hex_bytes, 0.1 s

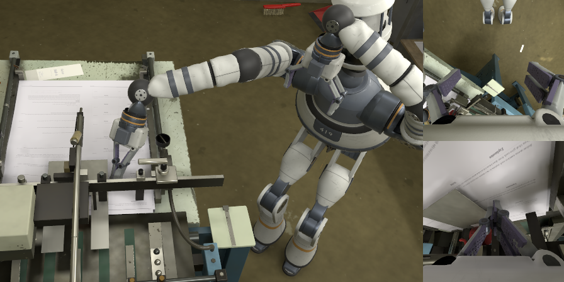R -118 1025 818, -22 84 -50, 92 0 -39, 0. L 354 794 932, 0 100 0, 81 0 -59, 120. Camera 1863, 9 72 68, 99 -13 0

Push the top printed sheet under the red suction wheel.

80C8187F8800800800FF1800800800800800800000
